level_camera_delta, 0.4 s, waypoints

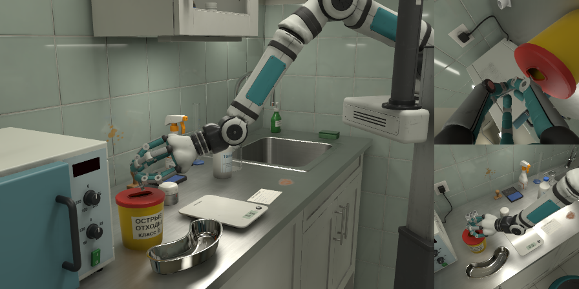R -195 305 1017, -92 36 -16, 17 0 -99, 19, tips 0 -6 144, 12 -3 147, 12 20 147, -13 20 147, -12 -4 147. Camera 490, 0 23 97, 100 1 0

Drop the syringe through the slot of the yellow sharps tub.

R501509500500501500485t500502499i498505498m498493497r502494498l505503497
